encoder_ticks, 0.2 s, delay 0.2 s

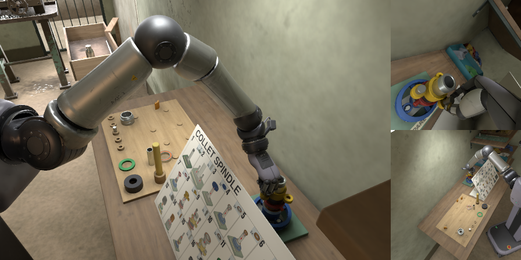R joints 153 40 -48 95 123 48 -54, 220 -597 154, 0 0 -100, -78 -62 0, 4, tips 12 26 105, 13 49 106, 6 37 56, -8 35 50. Torso joints 844. Base. Camera -279 -522 730, 76 17 -62, 21 -98 -1
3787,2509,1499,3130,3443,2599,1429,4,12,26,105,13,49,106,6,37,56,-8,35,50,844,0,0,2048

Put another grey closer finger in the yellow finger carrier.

3766,2523,1511,3123,3435,2589,1444,0,13,33,103,14,42,104,6,37,56,-8,35,50,844,0,0,2048
